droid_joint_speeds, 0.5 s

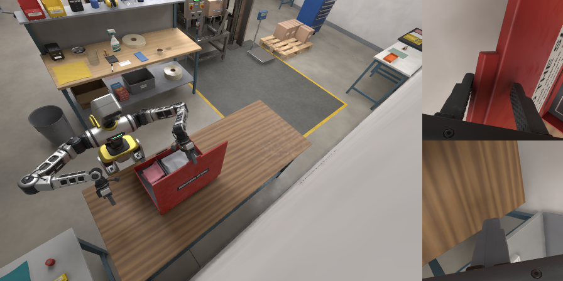R joints 108 58 -103 132 -121 75 -10, 458 -198 286, 64 -1 -76, 76 -1 64, 0. L joints 127 49 -98 87 -95 74 -52, 585 277 503, 72 0 -69, -69 0 -72, 47. Torso joints 483. Base. Camera 1022 -107 1512, -39 45 -80, 62 77 13

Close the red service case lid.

[0.00, 0.00, 0.00, 0.00, 0.00, 0.00, 0.00, 1.00, 0.01, 0.01, 0.00, 0.03, 0.00, 0.01, 0.02, 0.57, 0.000, 0.000, 0.000, 0.000]
